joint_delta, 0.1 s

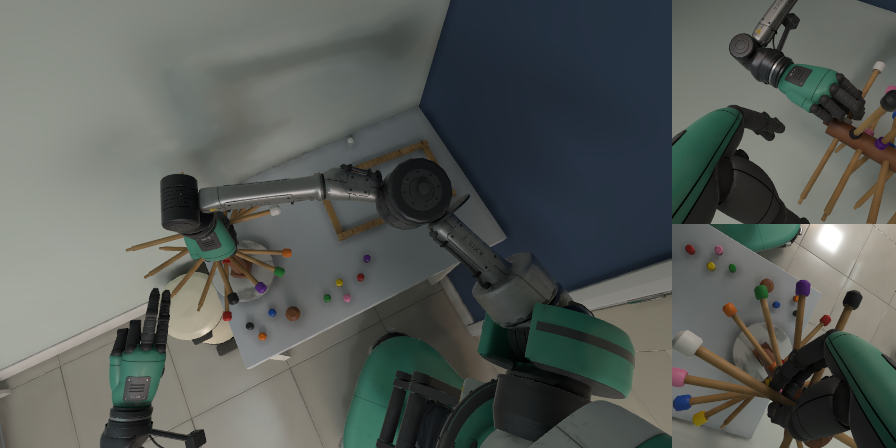R joints 110 29 -101 58 -79 93 83, 607 -245 361, 39 -51 -77, -43 63 -64, 7, tips 15 36 124, 23 58 125, 6 58 125, -10 41 61, -21 38 55. L joints 78 29 -76 68 -8 37 59, 634 -44 386, 50 -73 -47, 18 62 -77, 96, tips 15 12 123, 23 -106 124, 6 -106 125, -10 -40 66, -22 -39 60. Torso joints 309. Base. Camera 309 -76 1079, 12 -32 -94, -94 -33 -1

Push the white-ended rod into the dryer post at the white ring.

R500501500501500500500493t500502499i500498499m500498499r500500500l501500500 Lt500500500i499500500m500500500r500500500l501500500 B500500500
